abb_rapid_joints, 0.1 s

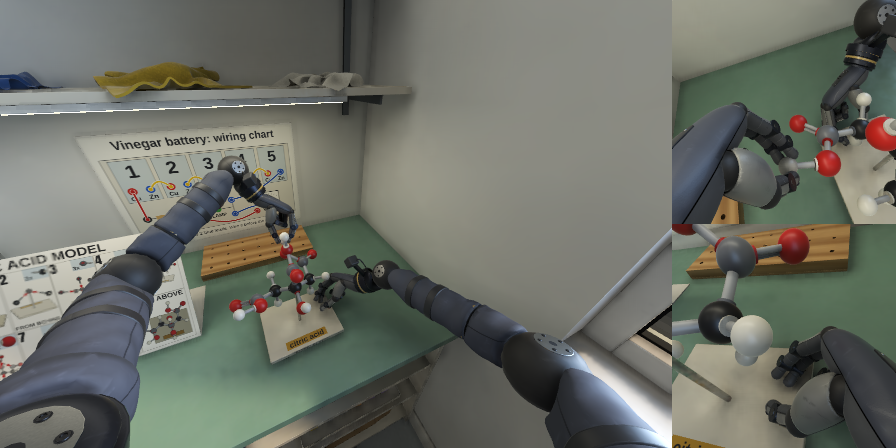R joints 71 -5 -94 51 119 -40 9, 511 232 35, -57 45 -68, 72 68 -15, 21, tips 15 28 124, 24 65 125, 6 65 124, -10 41 66, -22 39 60. L joints 63 55 -37 72 94 -95 -18, 553 368 202, -33 -18 -93, -78 61 15, 11, tips 14 -34 124, 24 -59 125, 6 -62 125, -10 -43 56, -22 -42 51. Torso joints 708. Base. Head 22 33. Camera 129 32 590, 78 31 -55, 37 -93 0
T_ROB_R: MoveAbsJ [70.8,-4.6,-93.8,50.8,119.0,-39.8,9.2], vmax, fine, tool0;
T_ROB_R: g_MoveTo 21.3;
T_ROB_R: Set_thumb [15.1,28.4,124.2];
T_ROB_R: Set_index [24.0,64.9,125.4];
T_ROB_R: Set_middle [6.2,64.5,124.4];
T_ROB_R: Set_ring [-9.7,40.6,65.9];
T_ROB_R: Set_little [-21.5,39.1,59.9];
T_ROB_L: MoveAbsJ [63.3,54.6,-37.5,71.6,94.4,-95.1,-18.0], vmax, fine, tool0;
T_ROB_L: g_MoveTo 11.4;
T_ROB_L: Set_thumb [14.0,-34.2,123.9];
T_ROB_L: Set_index [23.9,-58.9,125.3];
T_ROB_L: Set_middle [5.9,-62.2,124.9];
T_ROB_L: Set_ring [-9.9,-43.0,56.3];
T_ROB_L: Set_little [-21.8,-41.8,50.8];
Set_torso [708.2];
Set_base [0.0,0.0,0.0];
Set_head [21.9,33.2];

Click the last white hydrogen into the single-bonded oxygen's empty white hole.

T_ROB_R: MoveAbsJ [69.4,-5.9,-94.2,48.0,119.1,-41.2,7.9], vmax, fine, tool0;
T_ROB_R: g_MoveTo 30.7;
T_ROB_R: Set_thumb [15.1,27.9,124.5];
T_ROB_R: Set_index [24.1,65.0,125.5];
T_ROB_R: Set_middle [2.3,83.0,130.7];
T_ROB_R: Set_little [-21.3,39.1,60.0];
T_ROB_L: MoveAbsJ [64.2,53.6,-37.9,69.1,93.9,-95.8,-19.3], vmax, fine, tool0;
T_ROB_L: g_MoveTo 0.5;
T_ROB_L: Set_thumb [19.1,-58.5,113.6];
T_ROB_L: Set_index [21.7,-46.4,120.5];
T_ROB_L: Set_middle [5.0,-49.8,119.0];
T_ROB_L: Set_ring [-10.1,-42.4,56.9];
T_ROB_L: Set_little [-21.5,-41.9,50.6];
Set_torso [707.0];
Set_head [21.8,33.2];
